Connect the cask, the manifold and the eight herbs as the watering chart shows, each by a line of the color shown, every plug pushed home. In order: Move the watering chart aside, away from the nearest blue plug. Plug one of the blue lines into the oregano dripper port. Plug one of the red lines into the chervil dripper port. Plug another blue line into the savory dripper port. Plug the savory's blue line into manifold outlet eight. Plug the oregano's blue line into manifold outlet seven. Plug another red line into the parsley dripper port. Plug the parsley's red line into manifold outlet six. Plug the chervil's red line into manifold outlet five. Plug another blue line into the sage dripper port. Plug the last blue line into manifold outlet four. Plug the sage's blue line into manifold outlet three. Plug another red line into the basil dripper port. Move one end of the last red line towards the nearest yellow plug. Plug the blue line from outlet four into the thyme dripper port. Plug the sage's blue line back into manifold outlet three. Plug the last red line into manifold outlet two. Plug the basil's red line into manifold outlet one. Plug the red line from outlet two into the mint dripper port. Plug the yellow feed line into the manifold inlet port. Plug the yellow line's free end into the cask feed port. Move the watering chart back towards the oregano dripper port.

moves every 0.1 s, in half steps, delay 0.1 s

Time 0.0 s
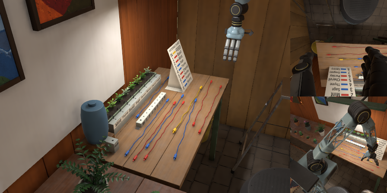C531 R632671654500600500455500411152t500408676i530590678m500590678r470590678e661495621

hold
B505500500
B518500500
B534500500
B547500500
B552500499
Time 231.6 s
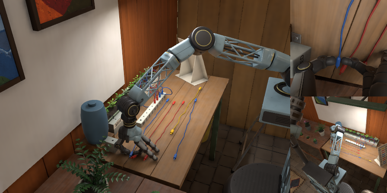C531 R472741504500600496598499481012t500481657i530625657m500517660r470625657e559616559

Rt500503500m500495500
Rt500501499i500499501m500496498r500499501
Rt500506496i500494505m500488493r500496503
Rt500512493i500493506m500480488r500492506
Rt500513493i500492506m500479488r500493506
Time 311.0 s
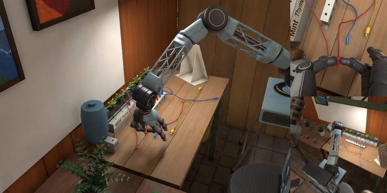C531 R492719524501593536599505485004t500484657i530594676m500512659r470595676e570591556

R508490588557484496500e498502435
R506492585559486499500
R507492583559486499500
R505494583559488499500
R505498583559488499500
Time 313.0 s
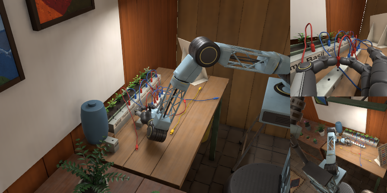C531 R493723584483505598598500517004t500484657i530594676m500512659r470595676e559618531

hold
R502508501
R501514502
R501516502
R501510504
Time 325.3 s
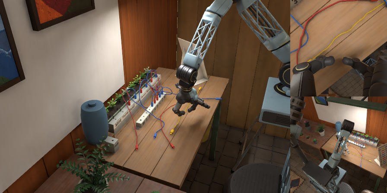C531 R550723568505598520590487542020t500477657i530623659m500520660r470625657e605563594

R569500606500452500500
R567498597496454499500e575468528
R564498588494458498500
R558498578493464496500
R556498571493468496500
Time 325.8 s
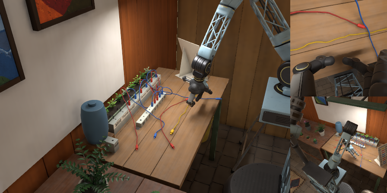C531 R567723594497598520564487576020t500477657i530623659m500520660r470625657e624556602

R556498564491470495500
R555496560491472495500
R556496556491474495500
R559498555492474493500
R563500554490476491500
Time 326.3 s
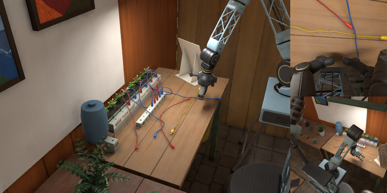C531 R582722610496599511540492591020t500477657i530623659m500520660r470625657e643554614

R569500556490476491500
R573500555490476491500
R577506552492476491500
R575516549493480494500
R558530536495486494500
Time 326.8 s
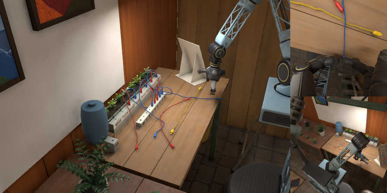C531 R600722624502600502519497598020t500477657i530623659m500520660r470625657e664558626

R534542520499492498500
R512536508501496498500
hold
hold
hold
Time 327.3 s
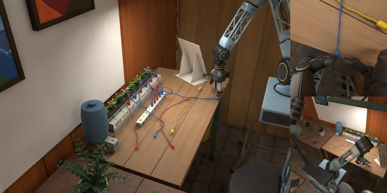C531 R608730629504600500511499599020t500477657i530623659m500520660r470625657e668563632

hold
hold
hold
R501528496500498500500
R502552494
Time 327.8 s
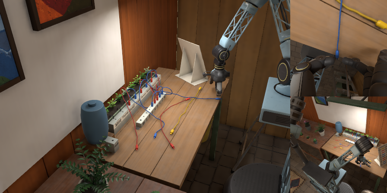C531 R608730629504600501511499599020t500477657i530623659m500520660r470625657e668563632

R501554496498498499500
R500536500
R502526501
R500522500
hold
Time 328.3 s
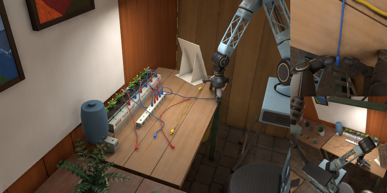C531 R609741628504600500510500600020t500477657i530623659m500520660r470625657e661570638

hold
R500506500t500501501i500502498m500499501
Rt500504501m500496501
hold
Rm500496501
Rt500503501m500496501
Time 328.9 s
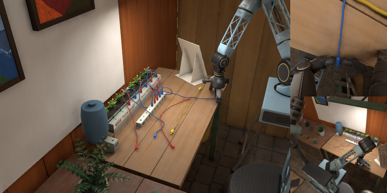C531 R609741628504600500510499600013t500481657i530622659m500517659r470625657e660570639

Rm500496501
Rt500503501m500496501
Rt500501500i500502498m500497499
Rt500505497i500499501m500490494r500497503
Rt500510494i500496504m500482489r500493506
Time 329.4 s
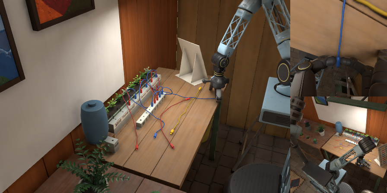C531 R609741628504600500510499600008t500482657i530622659m500514659r470625657e660570638

Rt500511493i500492506m500481488r500492507
Rt500512494i500490508m500481489r500492506
Ri500492506r500492506
Ri500492506m500481489r500492506
Rt500512494i500492506r500492506
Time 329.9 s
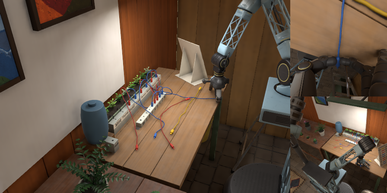C531 R609741629504600502510498599004t500484656i530619662m500512658r470617663e659570638

hold
R501504496
R501498496i500492506r500492506
R501490496
R501480498i500492506m500480488
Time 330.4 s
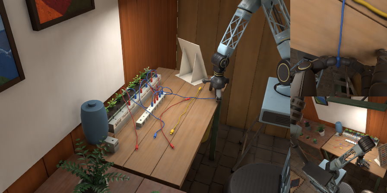C531 R609741629504600502510497599004t500484656i530616664m500512659r470613667e659569637

R501472498i500492505
R500462500i500492505
R500460500
R500472500i500494503
hold
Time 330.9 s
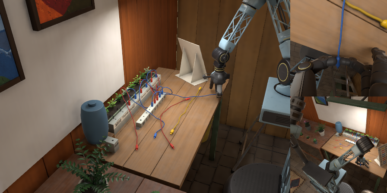C531 R609732628504600501510499599004t500484656i530604672m500512659r470608670e665565634

Ri500496502
Ri500495502
hold
R500488500
R500462500500502500500i500497501
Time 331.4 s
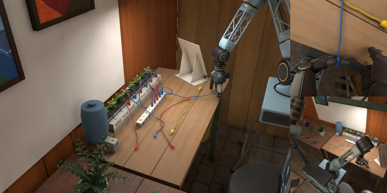C531 R609732628504600500510500600004t500484656i530597675m500512659r470608670e666564633

R495432496499506502500
R483406489499512502500
R466394480499520504500
R444392471498528506500
R426400468498534508500
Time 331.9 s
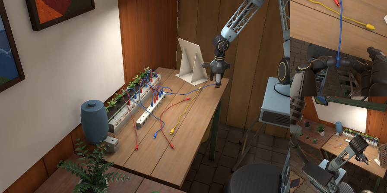C531 R604711625502600500521500598004t500484656i530594676m500512659r470608670e675553621

R409410469499536510500
R398420470500538513500e475468445
R391428472502538515500e463474448
R386434475504538516500e458478450
R385438479505538518500e455480449
